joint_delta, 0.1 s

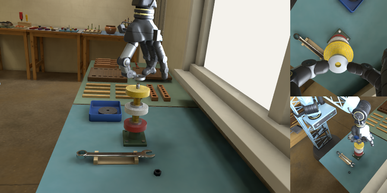R joints 34 30 46 101 -24 60 -20, 701 0 236, 0 0 -100, 77 64 0, 34, tips 0 -31 159, 30 103 173, 0 26 160, -30 95 176. Torso joints 472. Camera 617 -749 441, 14 93 -34, 99 -12 8

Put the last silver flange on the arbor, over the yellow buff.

R495506495503495492504485t500510496i500505496m500486493r500500500
